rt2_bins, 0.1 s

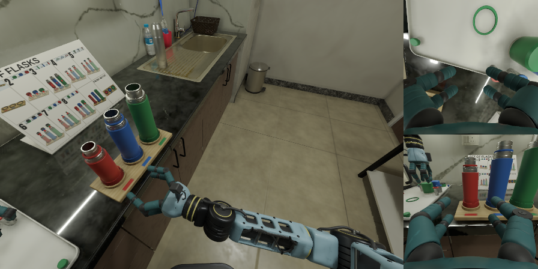R 340 153 937, 43 90 0, 90 -43 0, 69, tips 19 -42 131, 19 43 132, -19 42 131, -19 -43 132. L 244 468 948, 1 -1 -100, 12 99 -1, 45, tips 19 31 114, 19 -30 114, -19 -30 114, -19 30 115. Base. Camera 131 0 1367, 68 -2 -74, -3 -100 0

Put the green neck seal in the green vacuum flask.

0 128 128 128 128 128 128 98 128 128 128 128 128 128 128 128 128 128 128 128 112 135 118 128 128 128 153 128 128 128 128 128 128 128 128 128 128 128 128 128 128 128
